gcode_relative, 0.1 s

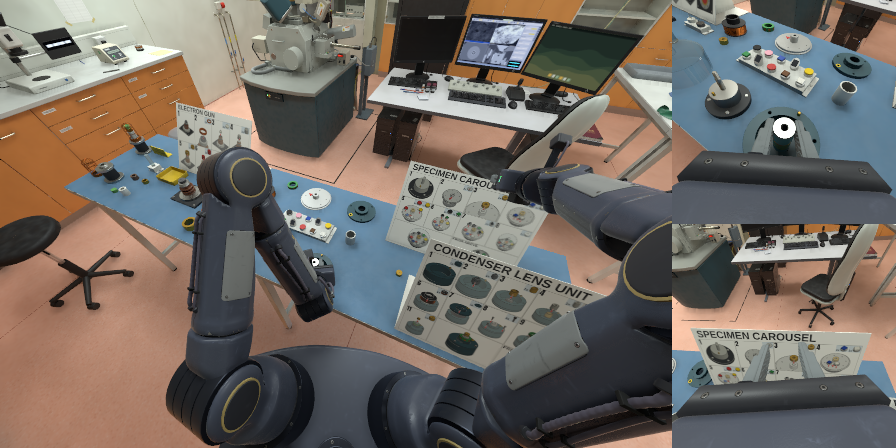R 564 -381 330, 81 -14 -57, -17 -99 0, 40. L 414 116 73, 78 17 -60, 21 -98 0, 28. Base. Camera 49 7 726, 63 7 -77, 11 -99 0

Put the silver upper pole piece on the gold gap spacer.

T2 G91 G1 X-0.1 Y0.5 Z-0.5 A0.0 B0.0 C0.0 S1.1
